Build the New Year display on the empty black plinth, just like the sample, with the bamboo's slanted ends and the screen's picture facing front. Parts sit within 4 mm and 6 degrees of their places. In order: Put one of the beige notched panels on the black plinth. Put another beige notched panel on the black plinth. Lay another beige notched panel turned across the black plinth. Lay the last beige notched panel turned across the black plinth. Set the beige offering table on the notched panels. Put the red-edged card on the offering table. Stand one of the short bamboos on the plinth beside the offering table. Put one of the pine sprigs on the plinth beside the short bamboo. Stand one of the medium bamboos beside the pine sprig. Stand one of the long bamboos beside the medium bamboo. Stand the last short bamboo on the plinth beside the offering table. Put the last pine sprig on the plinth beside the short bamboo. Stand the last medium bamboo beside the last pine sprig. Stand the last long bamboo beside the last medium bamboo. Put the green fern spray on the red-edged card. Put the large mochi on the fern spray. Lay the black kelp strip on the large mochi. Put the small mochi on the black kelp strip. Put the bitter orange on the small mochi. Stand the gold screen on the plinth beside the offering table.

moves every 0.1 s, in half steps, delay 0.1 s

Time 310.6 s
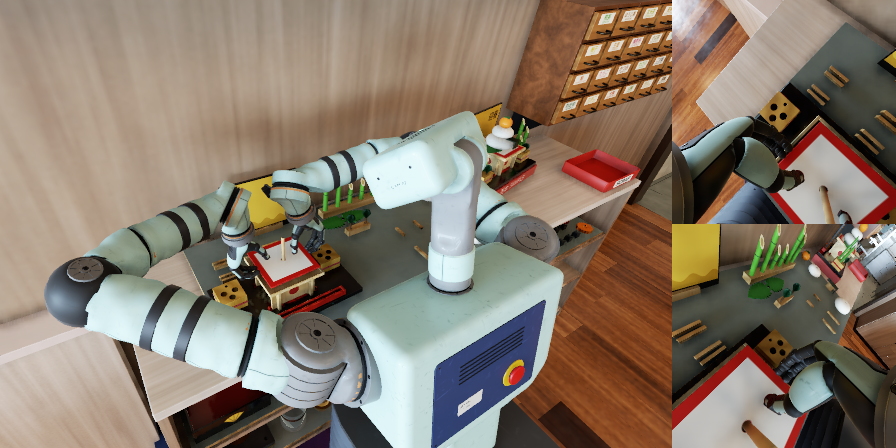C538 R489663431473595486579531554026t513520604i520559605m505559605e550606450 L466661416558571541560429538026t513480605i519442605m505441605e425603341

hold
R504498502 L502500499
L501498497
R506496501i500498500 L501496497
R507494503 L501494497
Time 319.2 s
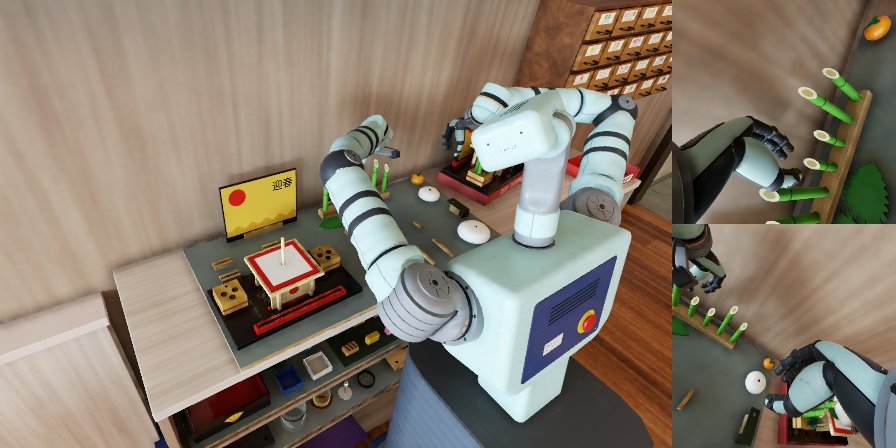C538 R589632506500600500471500596026t513520604i520558605m505559605e671589478 L521660516480598495519499402022t512478604i520443605m505444605e510606425

L499504496501502502500
L499500496
hold
hold
hold
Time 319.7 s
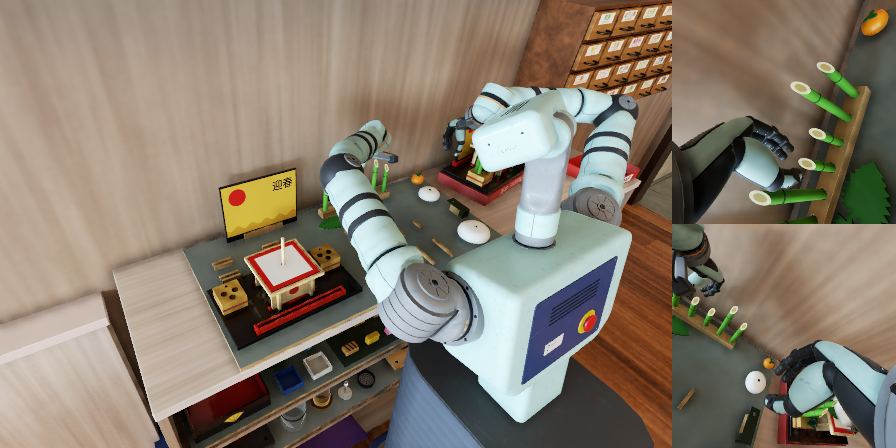C538 R589631506500600500471500596026t513520604i520558605m505559605e671589478 L521663516479598496518500402022t512478604i520443605m505444605e509607425

hold
hold
hold
L502496496
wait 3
L499510496500498500500
L501526497502494499500
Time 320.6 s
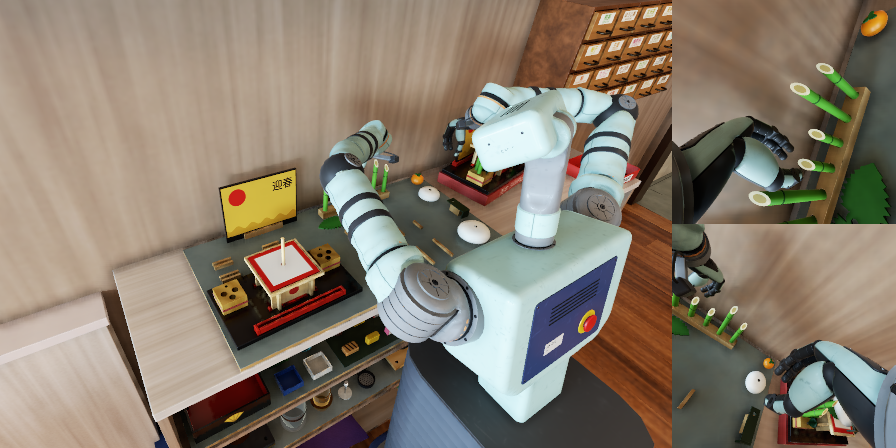C538 R589631506500600500471500596026t513520604i520558605m505559605e671589478 L522663516479598496518500402022t512478604i520443605m505444605e510607425

L501534497
L501536497
L499530496
L499518496
L499508496500500500500
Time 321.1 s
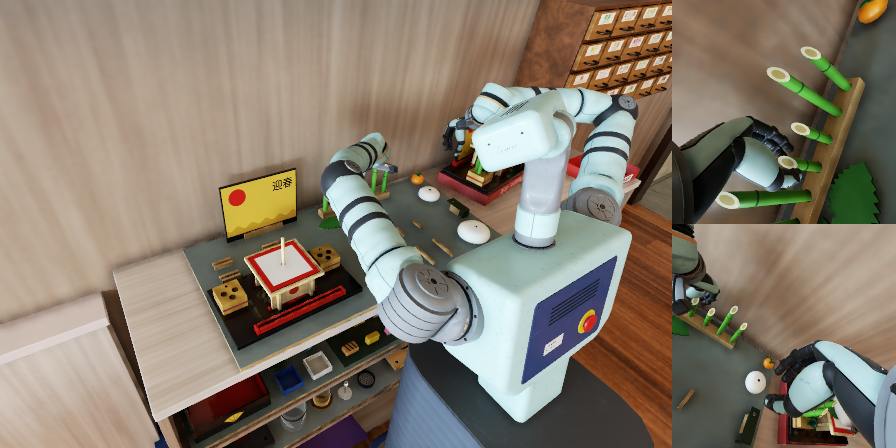C538 R589631506500600500471500596026t513520604i520558605m505559605e671589478 L522672516480598496520500402022t512478604i520443605m505444605e510612426

hold
hold
Lt500498500i500503500m500503500
Lt500495500i500505500m500505500
Li500505500m500505500
Lt500495500i500505500m500505500
